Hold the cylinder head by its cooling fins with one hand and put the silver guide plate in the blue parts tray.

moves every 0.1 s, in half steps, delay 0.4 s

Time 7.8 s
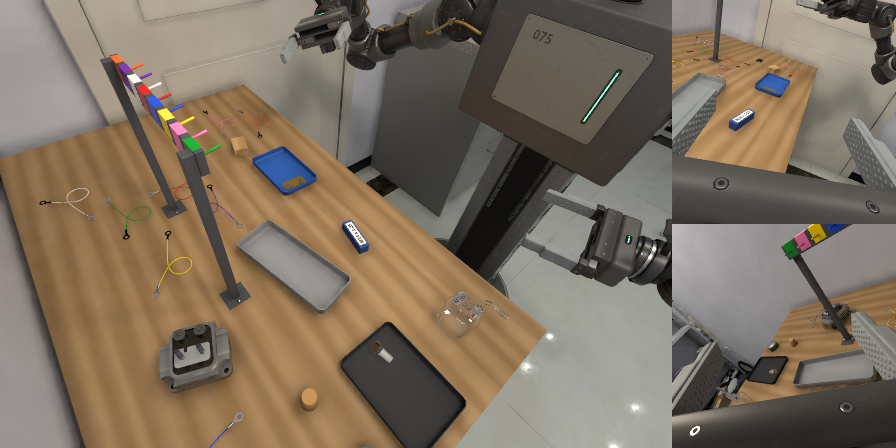C550 R489570419477507403411538524110e527609524 L585595338420507560559495580110e699613293

hold
B505500503
B518500510
B533501519
B545501526
R493504488 L495504491 B550501529
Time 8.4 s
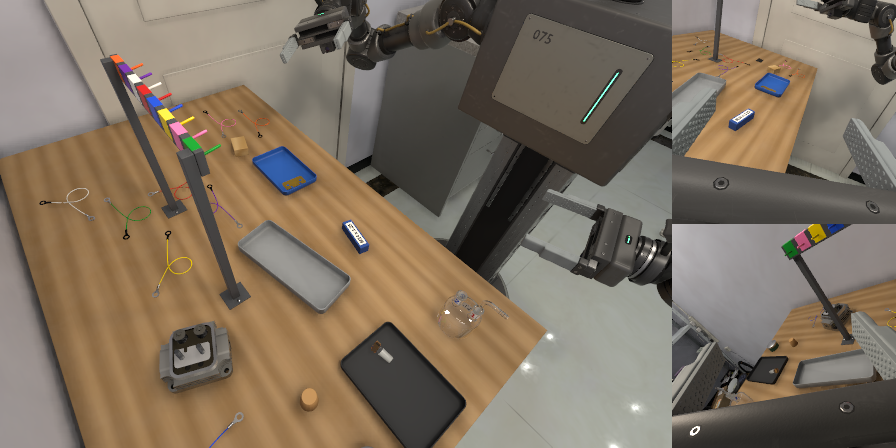C550 R489570418477507403411538524110e526609524 L585595338420507559559495581110e699613293

B548501527
B540501524
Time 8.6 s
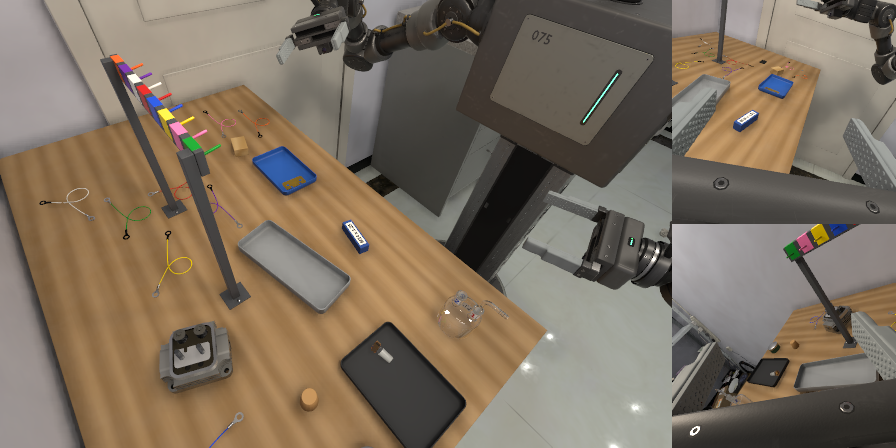C550 R485570411479506402410538521110e519609516 L583595333418507557557495582110e698613290

B526501516
R505498509 L503498505 B511500506
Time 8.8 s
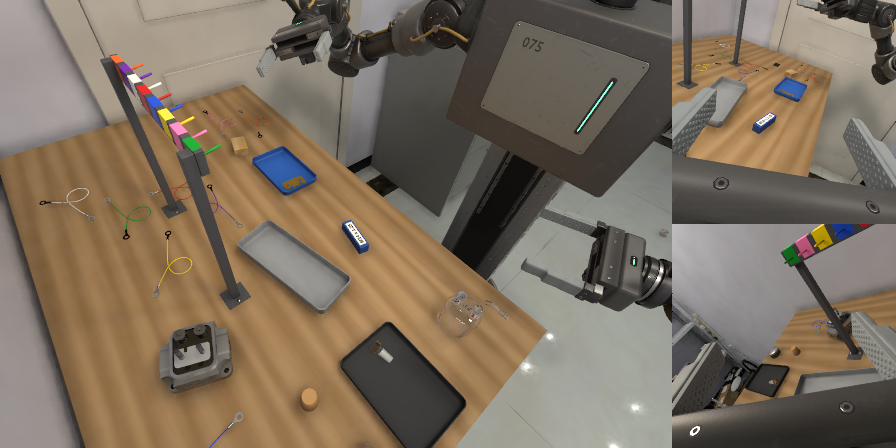C550 R476571395484507402409538518110e506609504 L577596322416507553553495585110e695613286

hold
hold
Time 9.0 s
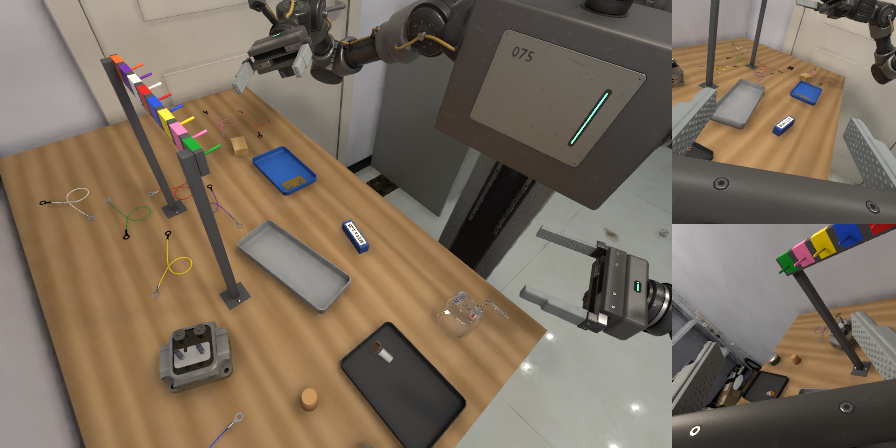C550 R470571382488507401409538514110e496609492 L574596313414507550550495587110e694613282

R501498502
hold
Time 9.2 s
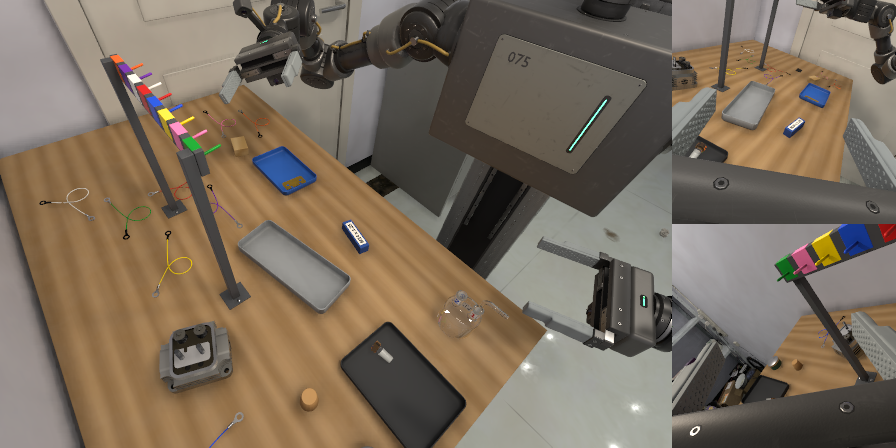C550 R468571378489507401409538513110e493609489 L573596310413507549549494587110e693613281

hold
hold
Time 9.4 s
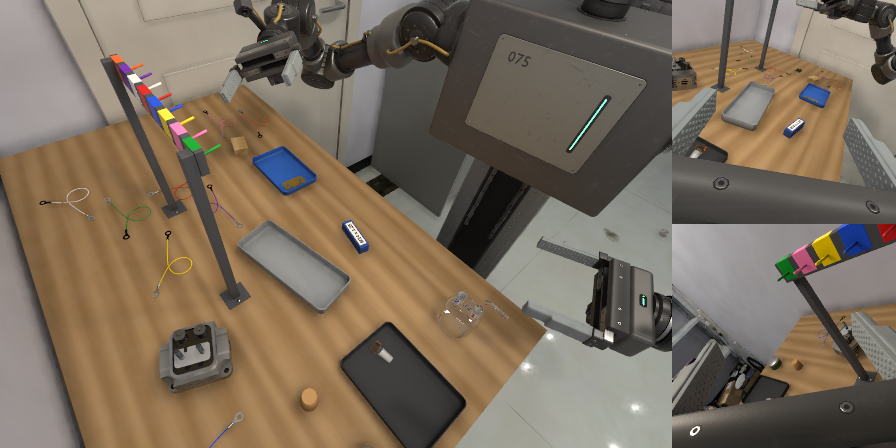C550 R469570381489507401408538513110e494609489 L574595312413507549549495587110e693613281

hold
hold
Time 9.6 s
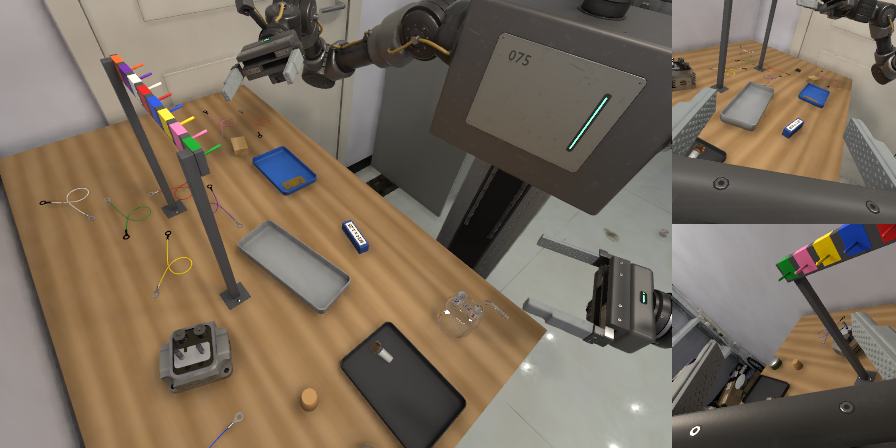C550 R469571380489507401409538513110e494609489 L574595312413507549549495587110e693613281

hold
R483516503508510509460 L482506497502496485500
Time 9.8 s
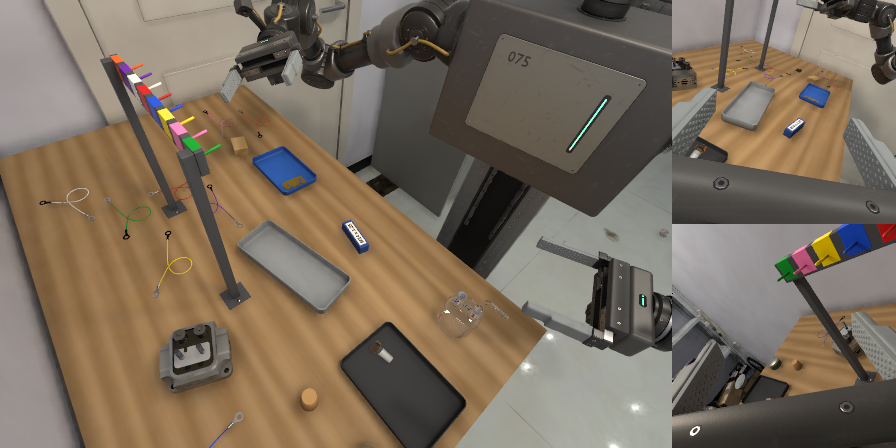C550 R469570380489507401408538513110e493609489 L574595312413507549549495587110e693613281

R466532509518518517460 L465510496504494472500
R455542511521524520460 L455514495504492465500
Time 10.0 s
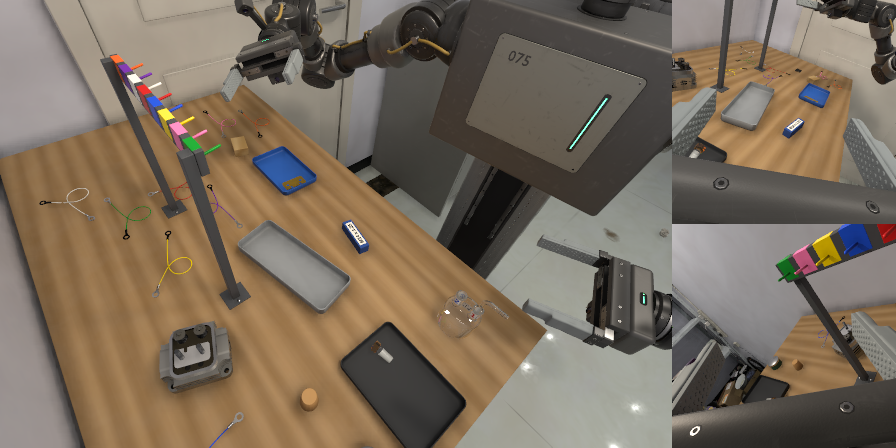C550 R469570380489507401408538513110e494609489 L574595312413507549549495587110e693613281

R452544506521524520469 L454516493506490464500
R452548499522524521500 L454514493505490462500
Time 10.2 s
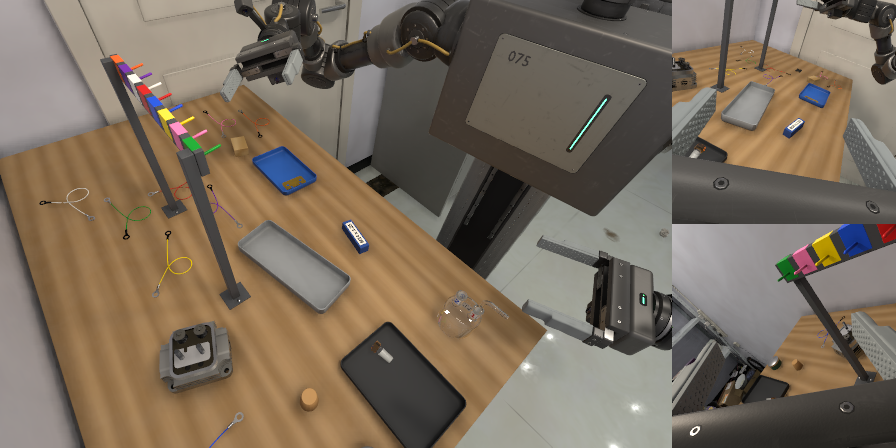C550 R468571380486508401408536516110e494609490 L573596311413510548548493587110e691613279

R453548491523524523500 L454514493505490462500
R451552485523522523500 L451516492503490463500
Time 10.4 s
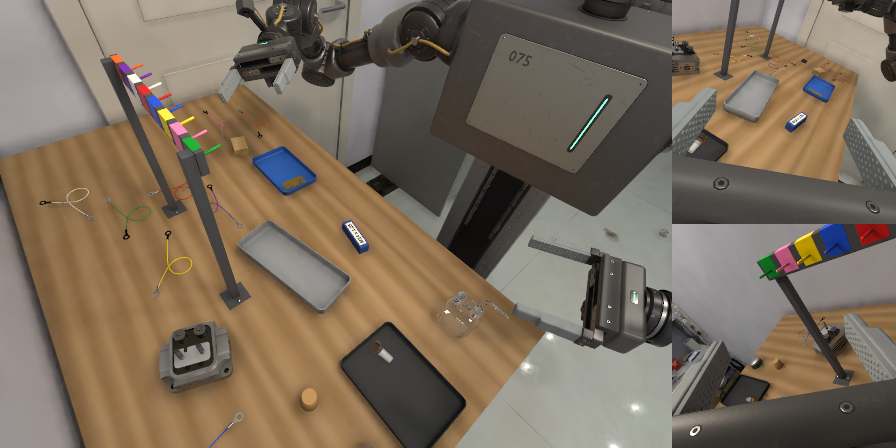C550 R463575381478514404407528526084e493608490 L568597311414519547544486588110e684611274

R448554480522520521500 L449518494503488463500
R446558470525520522500 L445516494503488463500
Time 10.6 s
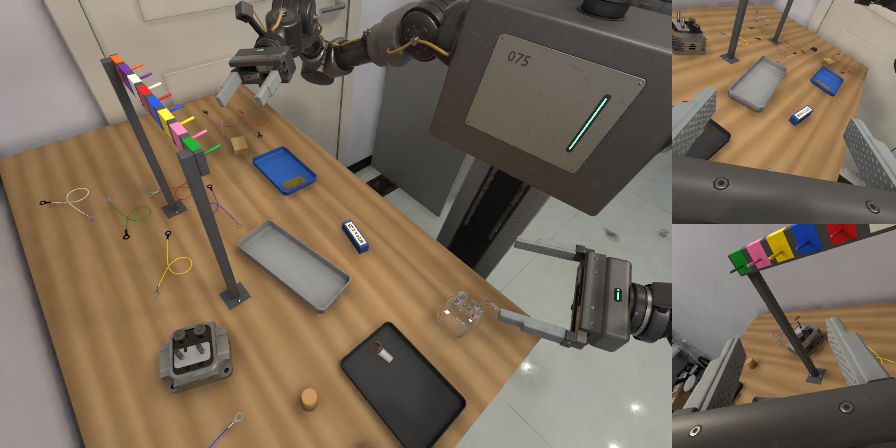C550 R458580381469520407408519535067e492607490 L563599310415529544539478589110e675609268

R447562460525520522500 L443516495503488463500e393430462
R446564446525516522500 L440518494501488464500e399414465
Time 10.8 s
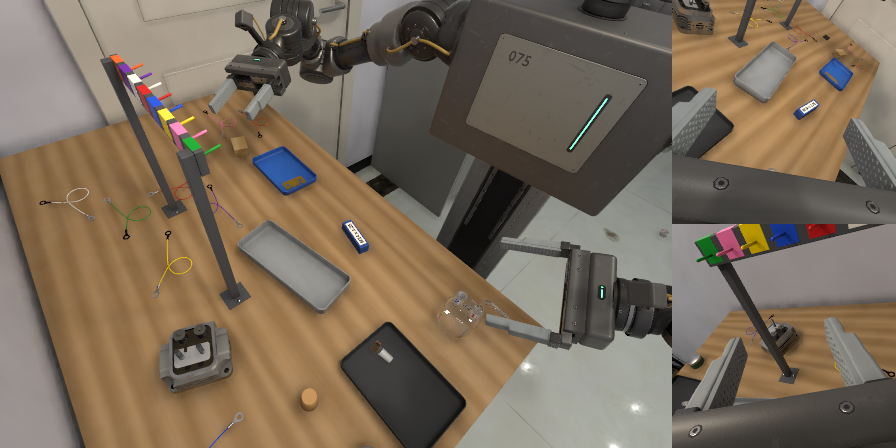C550 R454585380460524412410508543067e491606489 L558600310418539542533472590110e664605263

R446568435525512522500 L436522492501486464500e400408474
R450566425525506518500 L429522494501486464500e396414486
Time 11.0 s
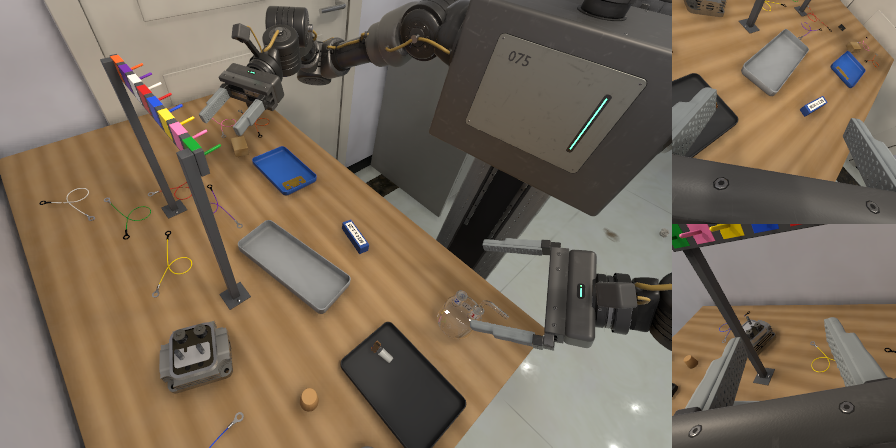C550 R448591377452528417413497549067e488607485 L553602309422549539525467591110e652601259

R456564417523502514500 L421524494500484465500e391414498
R461560414520496509500 L414528494498484466500e385412511
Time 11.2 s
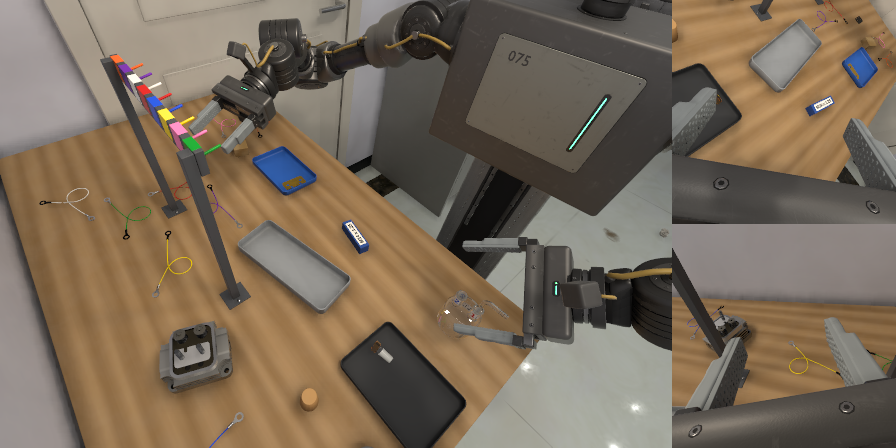C550 R443598372445531423417486554067e485610478 L547604309427558536517463592110e642592255

R466560410516488504500 L405532495496482470500e387420522
R470558406514482501500 L399534496494482475500e384430536
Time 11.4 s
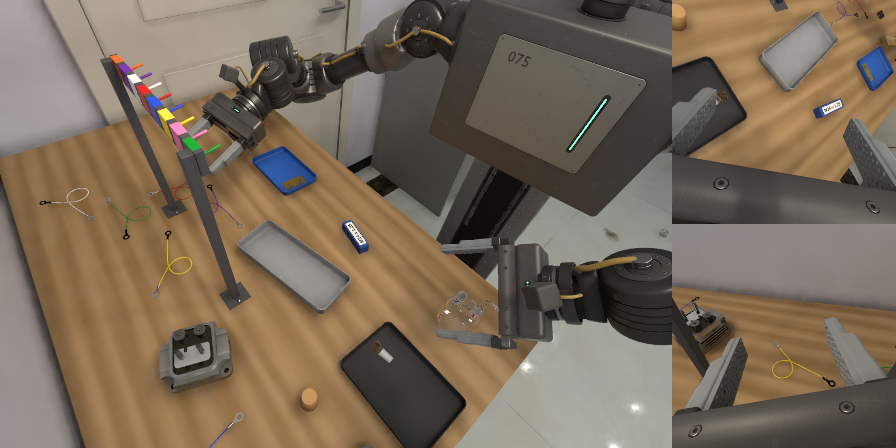C550 R437605365440534427420475554067e484617468 L539606308434567534507461592110e631584254

R474558403511476495500e487508417 L396534495491482482500
R478556403509472492500e481494418 L396536498488484488500
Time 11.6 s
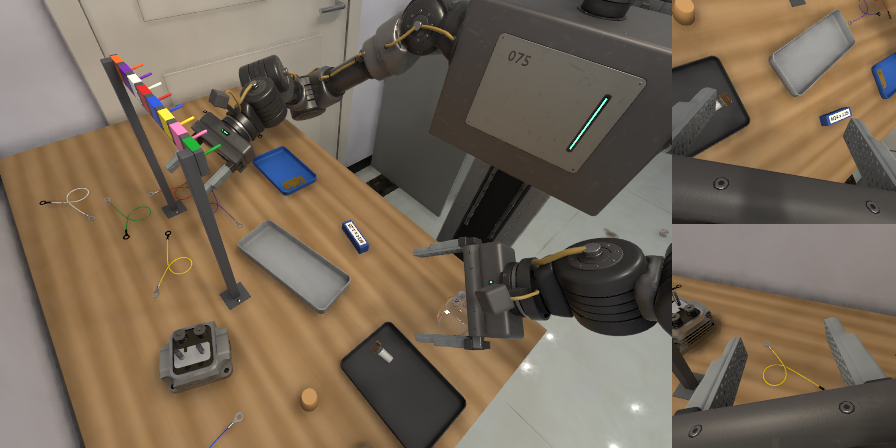C550 R433611356440537429420468552067e484622458 L531609307440575530497461592110e620575255

R484550404507468489500e475478421 L396536498486484497500
R492546411507466484500e471472422 L396540498483486503500
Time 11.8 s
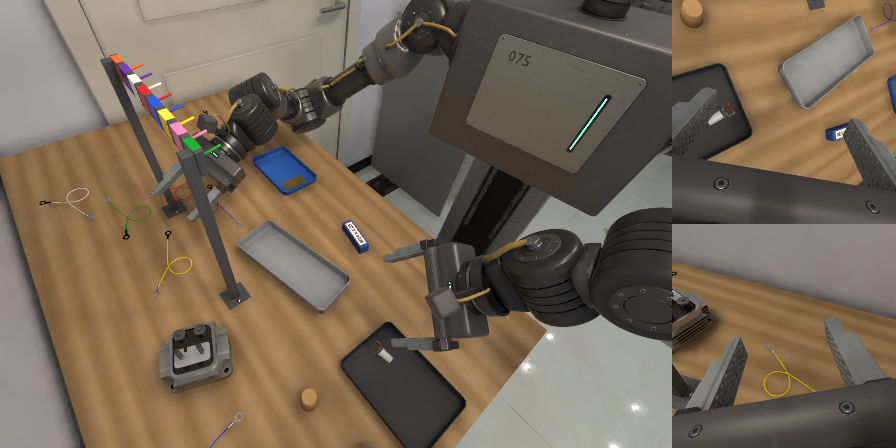C550 R430617347444541428418465545067e483624449 L521613307446581525488464592110e608568258

R498538417506464482500 L395540496480486510500
R507532423503464482500 L395542496478488518500e436536560
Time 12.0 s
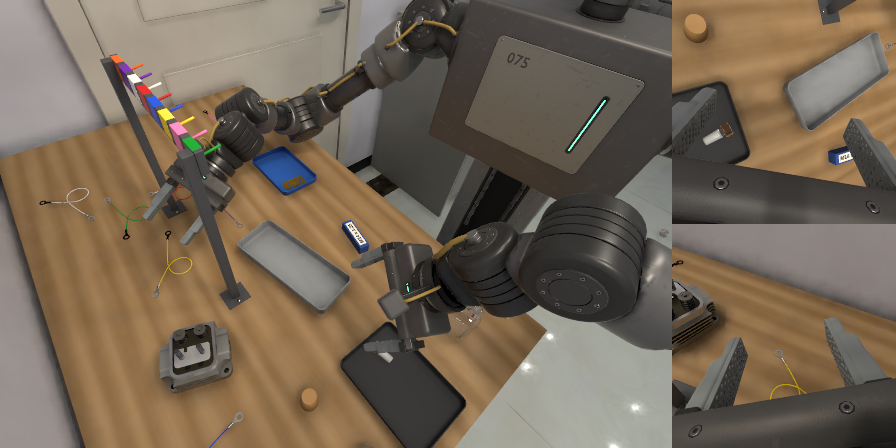C550 R427623337451545425413466536067e481624441 L510616306449584519481468593110e597565263

R514528431502466480500 L398542494476490522500e449546555
R524520436502466480500 L407542493473490526500e461546547
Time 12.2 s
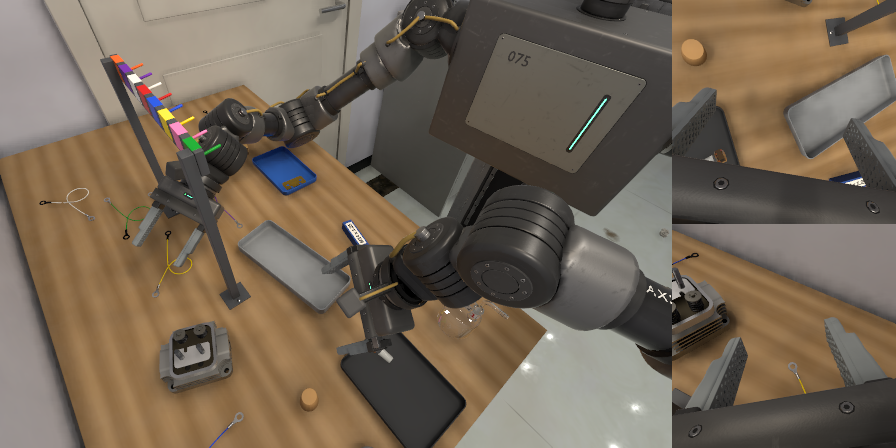C550 R426628328462549421408469524067e478622433 L500620306448585511476473593110e589565269

R533512442502466480500 L416538493474492530500
R544504452502466480500 L426536494474494530500
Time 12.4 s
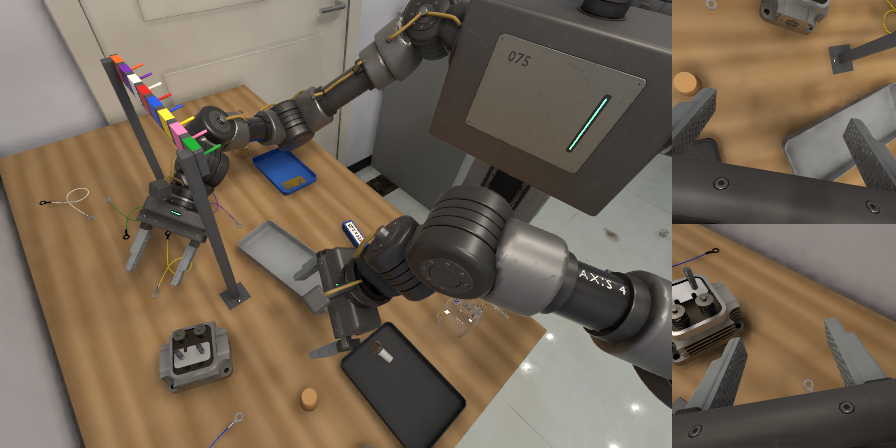C550 R426632320476552418404474512067e475617425 L489624305444583503473479594110e582567275

R552496462502466480500 L432536492474494530500
R554490474502466480500e479430447 L441532492476494529500
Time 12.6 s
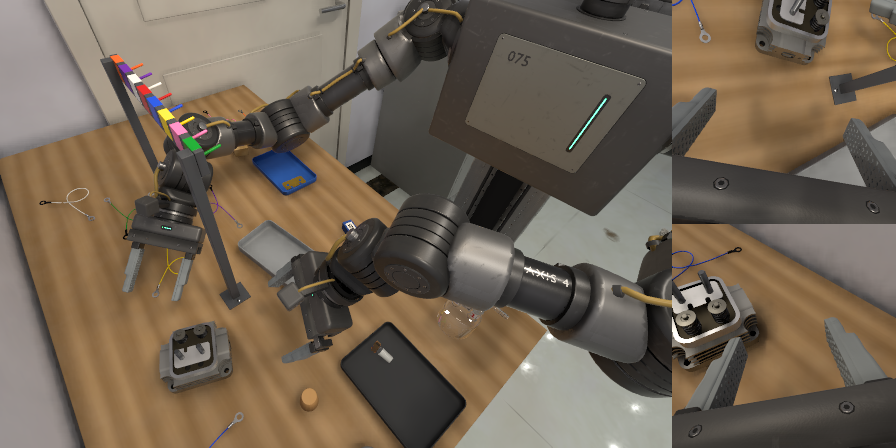C550 R428634313489554417402481500067e473613417 L479629304438578493471485595110e577572281

R550486486503470482500e482432455 L454528493479496527500
R532488495503480489500e488452472 L472516496485498518500
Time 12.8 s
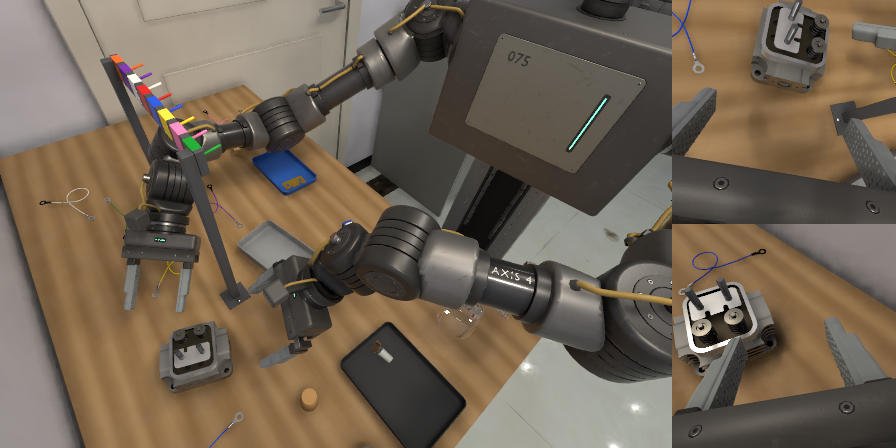C550 R432635308503555417401488488067e471607410 L471632303431571485470491595110e575575284

Re494478487
hold
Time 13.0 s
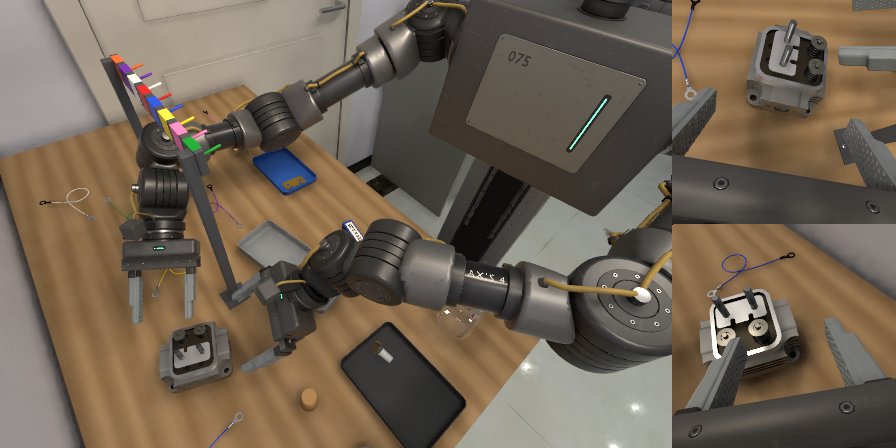C550 R438634305517555418403495477067e469601405 L465636302425562477469497595110e573579288

hold
hold
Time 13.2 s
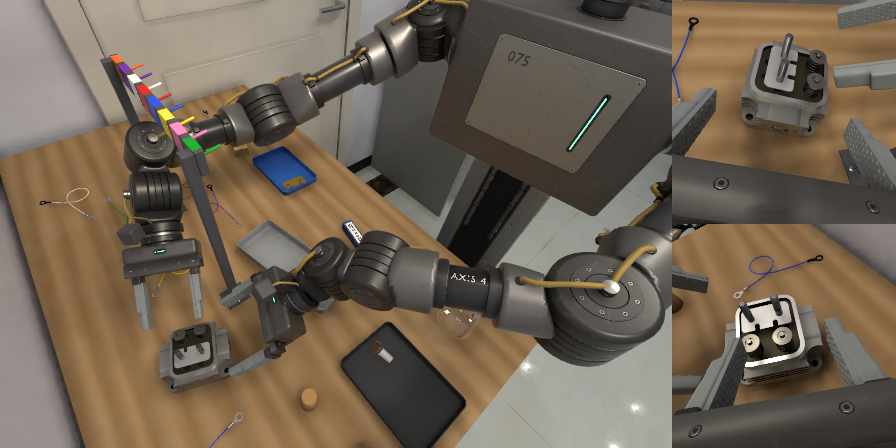C550 R442633304526554420405499469067e468595401 L461637301421556473468500595110e572581290

hold
R507500489500500500496 L487514498
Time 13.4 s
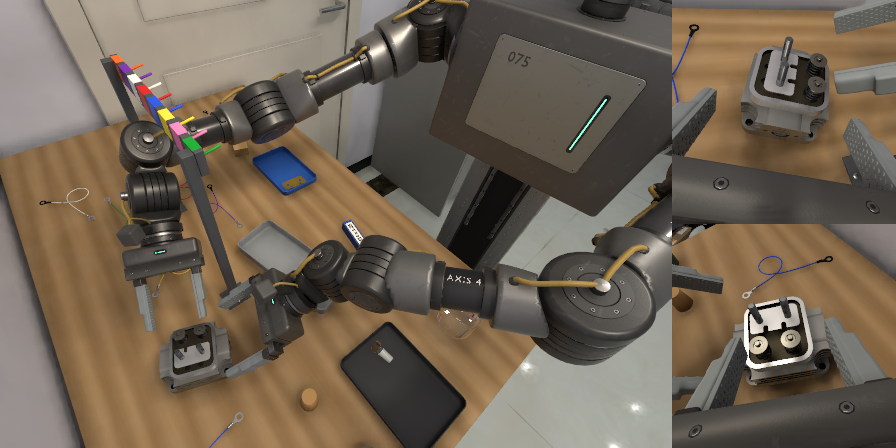C550 R442633304526554420405500468067e467594401 L461637301421555473468501595110e572582290

R514500477e502496492 L475530497
R518502468e503494489 L464546494
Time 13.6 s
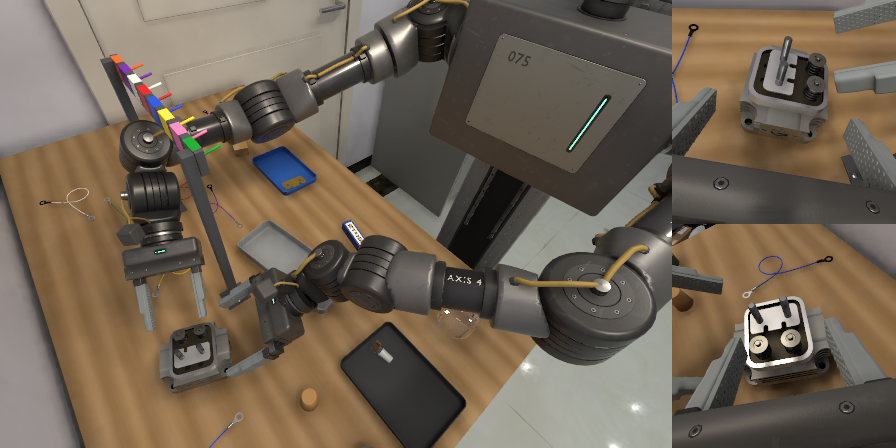C550 R442633305526555420405500468067e467594401 L461638301421555473468501595110e572582290

R518504468e503496486 L464550491
R517504471e506500487 L469544491
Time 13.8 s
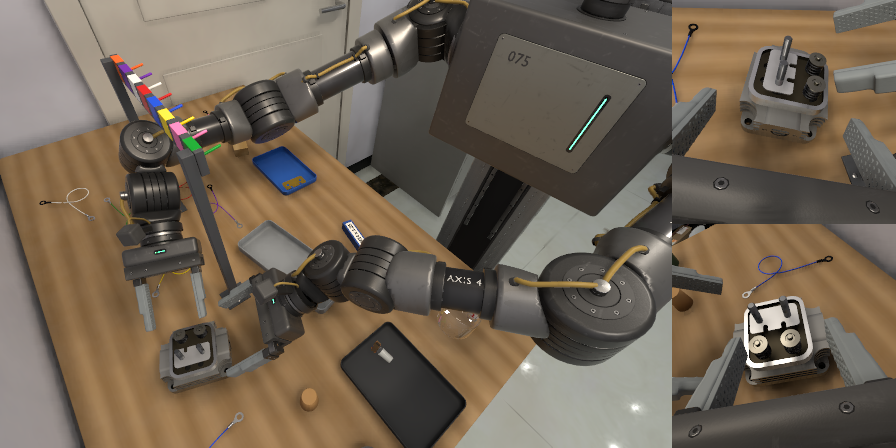C550 R442633304526555420405500468067e468594401 L460638301421555473468500595110e572582291

R518506475e504500488 L477534493501500502472
R515506482 L488518496
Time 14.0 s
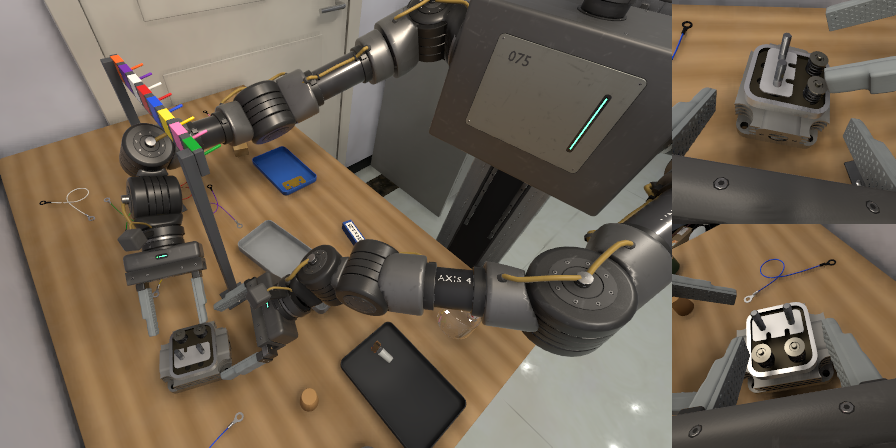C550 R444633301527555421405500468063e468594399 L457643301421555473468500595110e569585296

R511506487
hold
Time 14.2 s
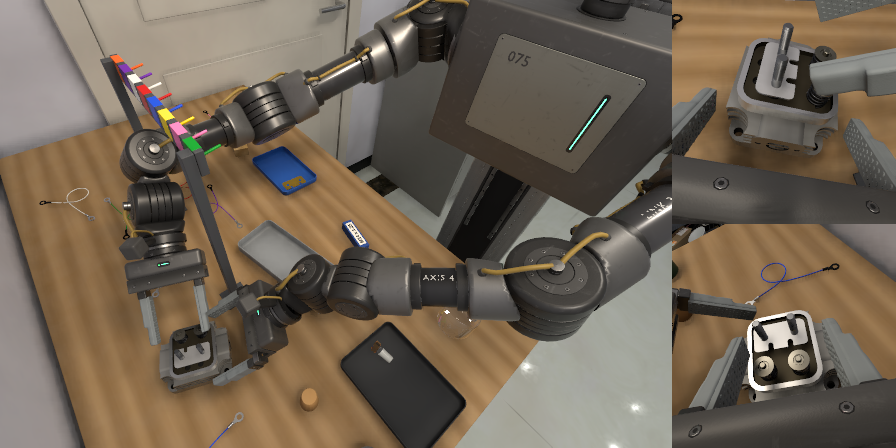C550 R446634298527555421405500468063e468593398 L453648300421555473468500595110e567588301

hold
hold
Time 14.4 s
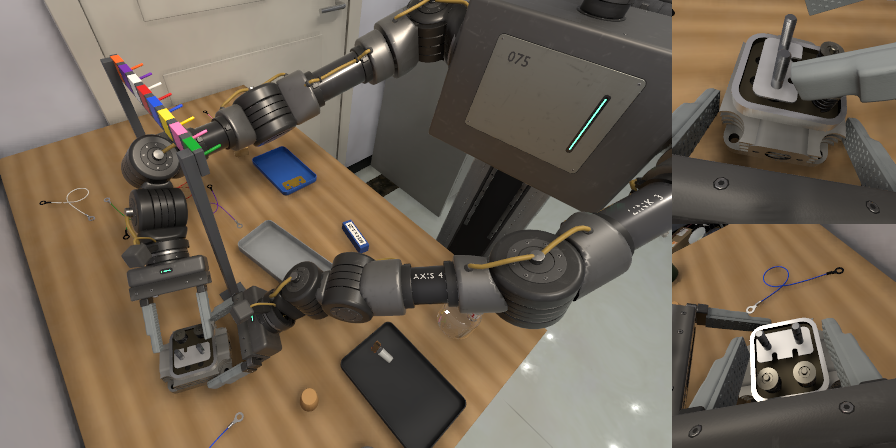C550 R447634296527555420405500468063e469594397 L452650299421555473468500595094e566589305

hold
R505508492497500499500
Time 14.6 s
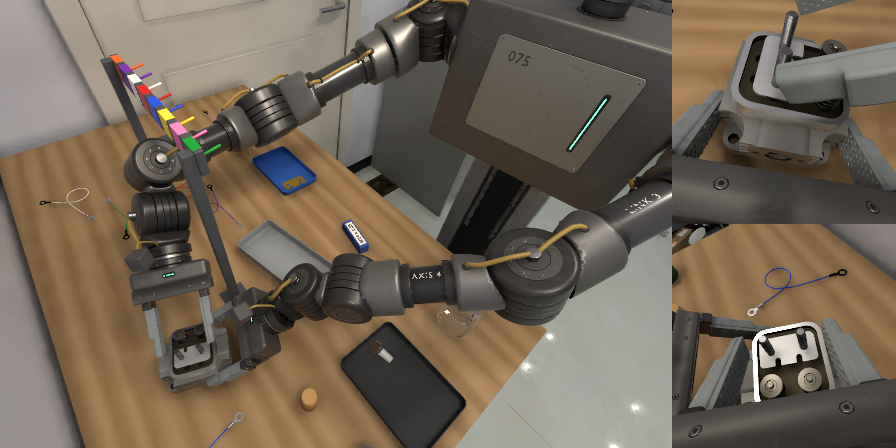C550 R448635295526555420405500468063e469594396 L452650299421555473468500595094e566589305

R508514486496500498500
R508518486496500498500
R504516488496500498500
